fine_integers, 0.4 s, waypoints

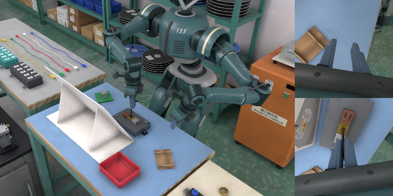R 466 104 116, 0 0 -100, -83 -56 1, 5. L 421 328 118, 0 -37 -93, -100 0 1, 30. Base. Camera 1211 961 956, -57 -59 -58, -73 69 2
46577,10350,11635,27682,-14731,-17,462,42080,32769,11837,20143,-20035,3841,2973,0,0,0

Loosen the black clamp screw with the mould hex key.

46199,9736,11541,31339,-1505,-114,0,42094,32776,11825,20142,-20031,3833,2973,-12,5,1
